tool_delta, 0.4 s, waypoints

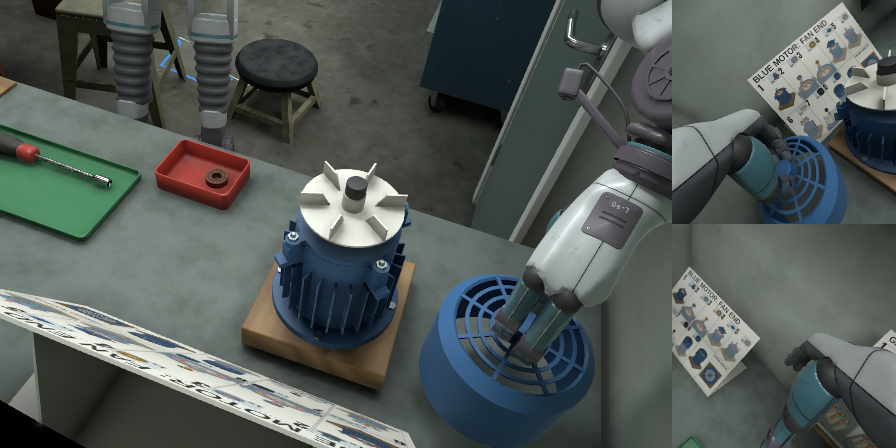R -383 256 433, 0 100 0, -4 0 -100, 119, tips 21 -14 152, 30 130 154, 6 130 155. L 246 449 303, 0 100 0, 57 0 82, 22, tips 22 -37 153, 33 -78 154, 9 -80 154. Base. Camera 621, 9 73 67, 99 -12 0

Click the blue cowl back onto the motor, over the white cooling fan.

R500500500i500500500m500500500 L519498405500501511485t503468488i498516495m499515493 B500500500
